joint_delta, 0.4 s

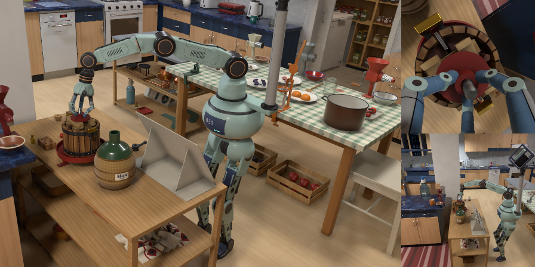R joints 30 65 41 13 59 24, 664 -343 244, 26 3 -97, 49 -87 10, 27, tips 0 -24 146, 18 9 146, -17 9 146. Torso joints 321. Base. Camera 1509 1211 1021, -66 -61 -44, -70 71 8

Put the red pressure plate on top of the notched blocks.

R500500499500501500511t500494500i506504500m494504500 B500500500
